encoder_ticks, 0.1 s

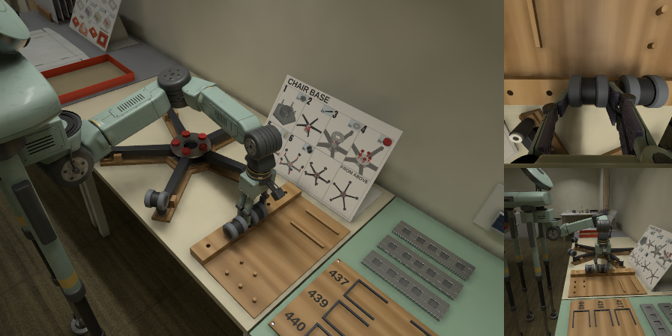R joints -4 104 85 101 75 94 -8, 559 -360 63, 0 4 -100, -100 0 0, 58. Torso joints 532. Base. Camera 38 -827 828, 55 51 -66, 71 -70 6
2002,3230,3020,3201,2901,3119,1958,58,532,0,0,2048

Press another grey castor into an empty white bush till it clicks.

2000,3230,3019,3204,2903,3117,1957,58,532,0,0,2048
